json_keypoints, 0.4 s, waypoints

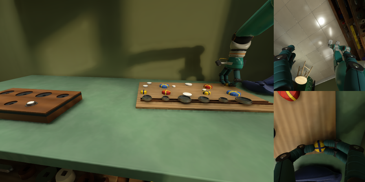R 296 -795 12, 0 0 -100, 67 -74 0, 21, tips 0 -19 129, 12 18 130, -12 18 131. L 271 425 312, -1 1 -100, 12 -99 -1, 126, tips 0 75 145, 12 -74 147, -12 -74 147. Base. Head -40 21. Camera 171 -60 198, 72 -60 -36, -64 -77 0
{"right": {"points": [295.6, -794.8, 131.5, 282.3, -780.1, 11.4, 309.4, -810.3, 11.6], "thumb": [0.0, -19.5, 129.0], "index": [11.5, 18.1, 130.4], "middle": [-11.5, 18.3, 130.5]}, "left": {"points": [272.1, 424.0, 431.8, 280.1, 352.4, 311.1, 262.9, 497.5, 312.4], "thumb": [0.0, 75.1, 145.4], "index": [11.5, -74.1, 146.5], "middle": [-11.5, -74.1, 146.5]}, "base": [0.0, 0.0, 0.000], "head": [-0.698, 0.368]}

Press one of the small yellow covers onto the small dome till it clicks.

{"right": {"points": [300.8, -781.0, 157.6, 292.4, -771.8, 37.5, 309.6, -790.9, 37.6], "thumb": [0.0, -8.1, 122.4], "index": [11.5, 7.0, 125.4], "middle": [-11.5, 7.3, 125.5]}, "left": {"points": [272.2, 423.8, 431.8, 280.2, 352.3, 311.2, 262.9, 497.4, 312.5]}, "base": [0.0, 0.1, 0.000]}
